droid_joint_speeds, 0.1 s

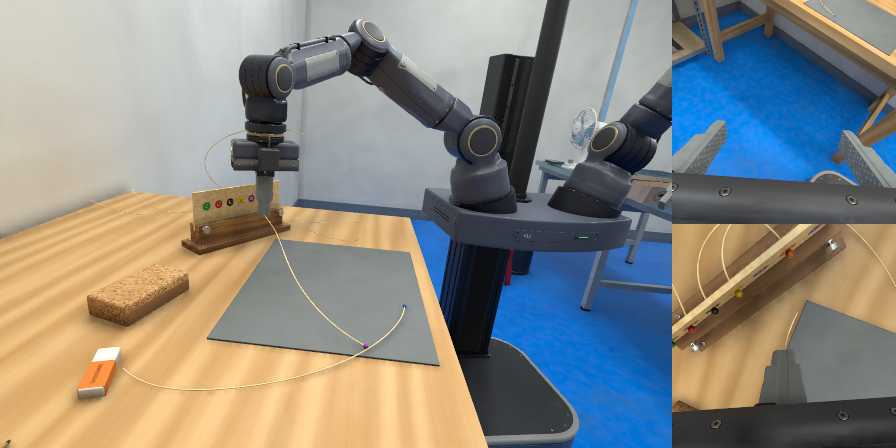R joints 91 39 55 68 -47 74 -53, 289 -682 880, -1 -1 -100, -24 97 -1, 0. L joints -1 17 -5 128 66 35 57, 408 76 937, 32 -73 -60, -88 -46 10, 110. Torso joints 462. Camera 963 -636 1077, -94 12 -31, 11 99 7

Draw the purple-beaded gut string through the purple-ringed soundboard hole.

[0.18, -0.09, 0.14, 0.20, 0.04, -0.03, -0.62, 1.00, 0.00, 0.00, 0.00, 0.00, 0.00, 0.00, 0.00, 0.00, 0.000]
